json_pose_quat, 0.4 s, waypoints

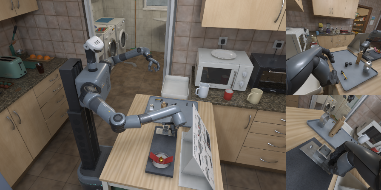R 638 -204 54, -1 0 -100, -3 100 0, 21, tips 16 28 124, 25 65 125, 6 66 124, -13 40 66. L 465 325 221, -1 -66 -75, -98 17 -13, 12, tips 17 -26 108, 26 -66 109, 6 -44 74, -13 -40 66. Base. Camera 552 -1178 1005, -10 82 -56, 99 12 0
{"right": {"position": [0.638, -0.204, 0.054], "rotation": [0.003, 0.015, -1.000, 0.001], "gripper": 0.021, "thumb": [0.016, 0.028, 0.124], "index": [0.025, 0.065, 0.125], "middle": [0.006, 0.066, 0.124], "ring": [-0.013, 0.040, 0.066]}, "left": {"position": [0.465, 0.325, 0.221], "rotation": [0.225, 0.585, -0.731, 0.270], "gripper": 0.012, "thumb": [0.017, -0.026, 0.108], "index": [0.026, -0.066, 0.109], "middle": [0.006, -0.044, 0.074], "ring": [-0.013, -0.040, 0.066]}, "base": [0.000, 0.000, 0.000]}

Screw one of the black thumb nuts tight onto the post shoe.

{"right": {"position": [0.637, -0.204, 0.054], "rotation": [0.003, -0.378, -0.926, 0.004], "gripper": 0.024, "thumb": [0.017, 0.025, 0.124], "index": [0.025, 0.066, 0.125], "middle": [0.006, 0.069, 0.125]}, "left": {"position": [0.464, 0.324, 0.222], "rotation": [0.224, 0.585, -0.731, 0.270], "index": [0.025, -0.066, 0.109], "middle": [0.006, -0.044, 0.075]}}
